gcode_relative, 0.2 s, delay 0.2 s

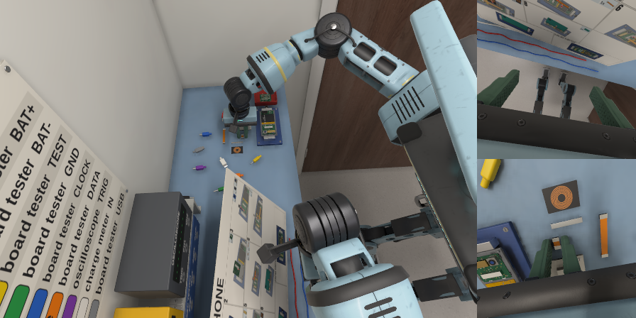R 577 -417 14, 0 0 -100, 100 -5 0, 16. L 461 77 217, 0 0 -100, 0 -100 0, 110. Base. Camera 555 204 796, 5 -55 -83, -99 5 -9

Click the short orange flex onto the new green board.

T1 G91 G1 X0.0 Y-0.1 Z3.8 A0.0 B0.0 C0.0 S0.0
